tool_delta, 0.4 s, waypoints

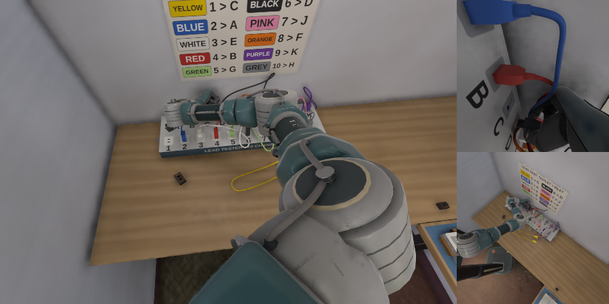R -35 620 586, 76 63 14, -10 -9 99, 7, tips 13 31 125, 15 62 126, 7 46 62, -11 43 55, -22 42 51. Base. Head -45 57. Camera 697, 0 84 54, 100 0 0

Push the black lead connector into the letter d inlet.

R501500502497495500493t503518494i503484495m500500500r501500500l501500500 B499500500
